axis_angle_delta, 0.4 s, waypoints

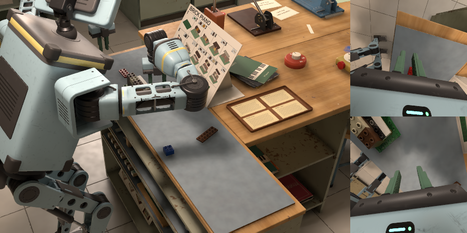R 434 -92 920, 1 0 -100, 87 -49 0, 40. L 429 333 895, 0 0 -100, 99 -13 0, 18. Base. Camera -414 -1357 1993, 46 62 -63, 80 -60 0

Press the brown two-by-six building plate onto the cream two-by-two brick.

right position: 2.7 -13.2 -0.4; rotation: 0.00 0.01 -1.00 24.9
left position: 0.0 0.0 0.0
